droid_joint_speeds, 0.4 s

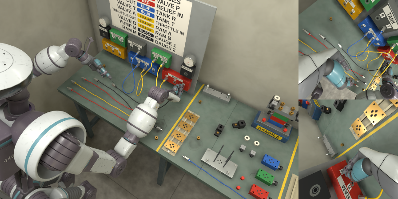R joints 37 4 2 100 -4 -66 151, 850 -290 909, 97 19 -13, -2 -50 -87, 0, tips 23 57 151, 36 60 154, 8 53 149. L joints 48 41 -28 123 71 -85 123, 587 62 1024, -7 -94 -34, -40 -29 87, 16, tips 22 -32 153, 23 -83 155, 9 -54 93. Torso joints 500. Base. Camera -68 -651 2067, 50 32 -80, 56 -83 2

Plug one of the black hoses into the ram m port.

[0.02, -0.01, 0.05, 0.00, 0.16, -0.03, 0.04, 1.00, 0.000, 0.000, 0.000, 0.000, 0.000, 0.000, 0.000, 0.000, 0.000, 0.00, 0.00, 0.00, 0.00, 0.00, 0.00, 0.00, 0.87, 0.000, 0.000, 0.000, 0.000, 0.000, 0.000, 0.000, 0.000, 0.000, -0.001, 0.000, 0.000, 0.000]
